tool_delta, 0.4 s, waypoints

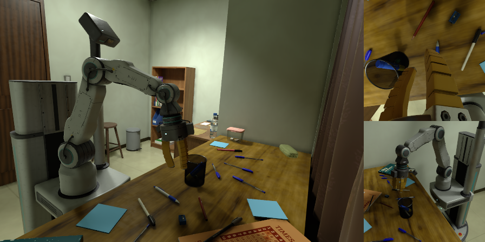R 8 286 625, 20 98 -6, -57 7 -82, 37. Camera 403, 1 21 98, 100 -5 0

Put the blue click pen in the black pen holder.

R488544570490477522499
